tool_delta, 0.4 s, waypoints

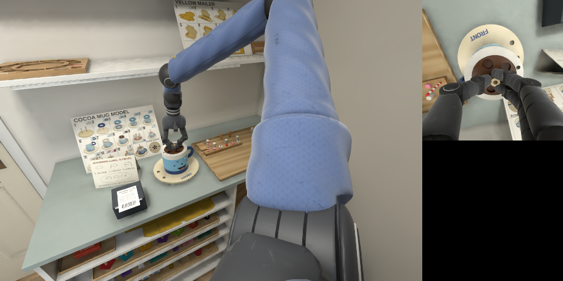R -184 503 763, -8 99 6, -97 -7 -22, 0, tips 0 -13 175, 15 7 177, -15 14 178. Base. Head -60 32. Camera 664, 0 53 85, 100 0 0

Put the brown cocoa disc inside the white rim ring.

R501500504500500500499t500515493i500492497m500483493 B500500500
